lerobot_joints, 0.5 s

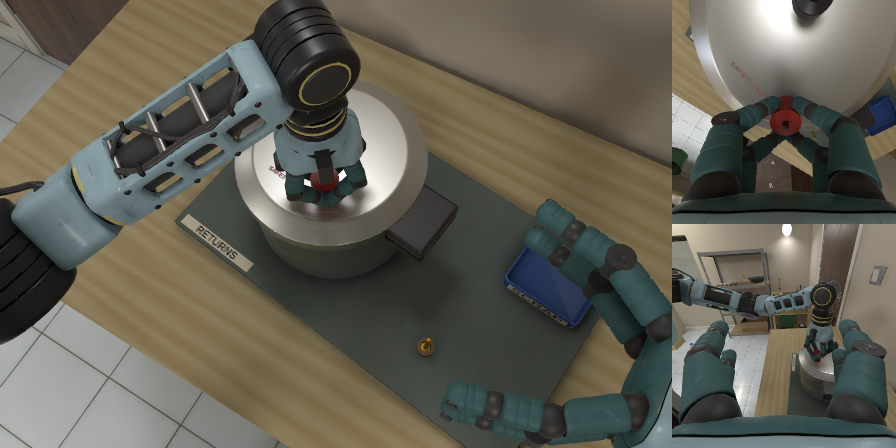R joints 34 19 -1 101 -74 89 -134, 475 -90 437, -1 100 -7, 100 1 -4, 112, tips 19 -66 131, 19 66 131, -19 66 131, -19 -66 131. L joints 64 12 -45 62 48 -107 165, 587 133 212, 0 0 -100, 67 -74 0, 10, tips 19 15 130, 19 -11 131, -19 -1 129, -19 4 130. Torso joints 794. Base. Camera 344 -61 807, 32 24 -92, 52 -86 -5
{"right_j1.pos": 33.6, "right_j2.pos": 18.9, "right_j3.pos": -1.0, "right_j4.pos": 101.4, "right_j5.pos": -74.1, "right_j6.pos": 88.6, "right_j7.pos": -133.5, "right_grip.pos": 100, "right_thumb_x.pos": 18.6, "right_thumb_y.pos": -65.9, "right_thumb_z.pos": 131.2, "right_index_x.pos": 18.6, "right_index_y.pos": 65.7, "right_index_z.pos": 131.2, "right_middle_x.pos": -18.6, "right_middle_y.pos": 65.7, "right_middle_z.pos": 131.2, "right_ring_x.pos": -18.6, "right_ring_y.pos": -65.7, "right_ring_z.pos": 131.2, "left_j1.pos": 64.2, "left_j2.pos": 12.2, "left_j3.pos": -45.3, "left_j4.pos": 61.7, "left_j5.pos": 47.6, "left_j6.pos": -107.5, "left_j7.pos": 164.5, "left_grip.pos": 9, "left_thumb_x.pos": 18.9, "left_thumb_y.pos": 14.7, "left_thumb_z.pos": 129.9, "left_index_x.pos": 18.6, "left_index_y.pos": -11.4, "left_index_z.pos": 130.6, "left_middle_x.pos": -18.6, "left_middle_y.pos": -1.3, "left_middle_z.pos": 129.1, "left_ring_x.pos": -18.6, "left_ring_y.pos": 4.5, "left_ring_z.pos": 129.8, "t1.pos": 793.5, "forward.pos": 0.0, "left.pos": 0.0, "turn_left.pos": 0.0}

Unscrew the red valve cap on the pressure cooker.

{"right_j1.pos": 33.6, "right_j2.pos": 18.9, "right_j3.pos": -1.0, "right_j4.pos": 101.3, "right_j5.pos": -74.2, "right_j6.pos": 88.6, "right_j7.pos": -133.5, "right_grip.pos": 100, "right_thumb_x.pos": 18.6, "right_thumb_y.pos": -65.8, "right_thumb_z.pos": 131.2, "right_index_x.pos": 18.6, "right_index_y.pos": 65.7, "right_index_z.pos": 131.2, "right_middle_x.pos": -18.6, "right_middle_y.pos": 65.7, "right_middle_z.pos": 131.2, "right_ring_x.pos": -18.6, "right_ring_y.pos": -65.7, "right_ring_z.pos": 131.2, "left_j1.pos": 64.3, "left_j2.pos": 12.1, "left_j3.pos": -45.3, "left_j4.pos": 61.5, "left_j5.pos": 47.6, "left_j6.pos": -107.4, "left_j7.pos": 164.4, "left_grip.pos": 16, "left_thumb_x.pos": 19.2, "left_thumb_y.pos": 16.1, "left_thumb_z.pos": 130.1, "left_index_x.pos": 18.6, "left_index_y.pos": -16.0, "left_index_z.pos": 131.0, "left_middle_x.pos": -18.6, "left_middle_y.pos": -7.7, "left_middle_z.pos": 129.2, "left_ring_x.pos": -18.6, "left_ring_y.pos": 11.3, "left_ring_z.pos": 129.7, "t1.pos": 793.5, "forward.pos": 0.0, "left.pos": 0.0, "turn_left.pos": 0.0}
